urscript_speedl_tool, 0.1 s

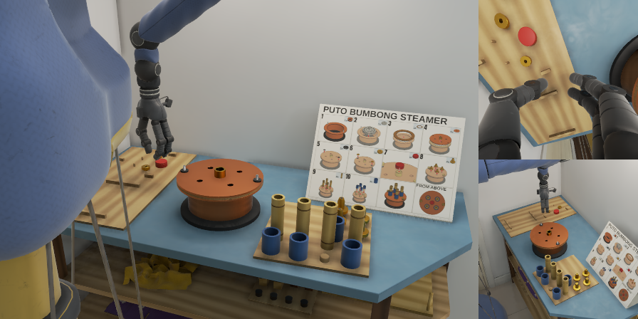R -272 580 1393, 1 100 -1, 73 -1 -68, 38, tips 0 -31 177, 15 30 178, -15 30 178. Base. Camera 696, 0 40 92, 100 0 0

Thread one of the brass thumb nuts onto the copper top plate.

speedl(in_tool([0.031, -0.101, 0.047, 0.01, -0.05, -0.62]), a=5)
rq_move(191)
set_thumb([0.000, 0.000, 0.000])
set_index([0.000, 0.000, 0.000])
set_middle([0.000, 0.000, 0.000])
set_base([0.000, 0.000, 0.00])
